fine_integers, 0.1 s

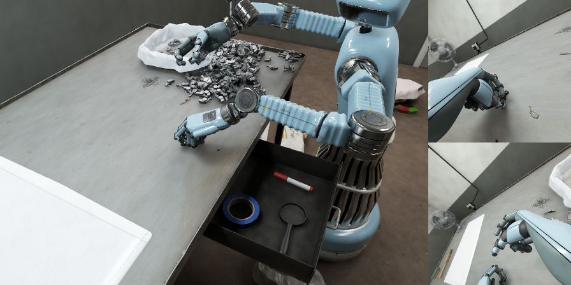R 590 379 356, -26 94 -20, 90 17 -39, 36, tips 16 62 127, 26 115 127, 6 116 127, -9 63 71, -20 61 63. L 500 522 154, 8 -15 -98, -87 -50 0, 13, tips 16 -73 126, 25 -102 127, 7 -103 126, -9 -62 64, -20 -61 56. Camera 128 1111 776, 34 -66 -67, -89 -45 -1
58969,37892,35624,-13682,-11913,-6386,3643,1630,6246,12712,2577,11525,12734,641,11553,12719,-927,6291,7142,-2047,6079,6280,50042,52194,15433,26317,-15261,2293,1315,1575,-7306,12643,2534,-10227,12695,692,-10317,12636,-893,-6246,6429,-2034,-6065,5610

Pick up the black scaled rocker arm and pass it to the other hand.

59035,37834,35644,-13680,-11915,-6382,3807,1628,6098,12710,2576,11686,12735,640,11714,12721,-956,6303,7220,-1973,6087,6231,50043,52148,15701,26317,-15263,2302,0,1669,-8163,12264,2452,-9674,12591,662,-9778,12528,-1000,-6264,6144,-2035,-6065,5398
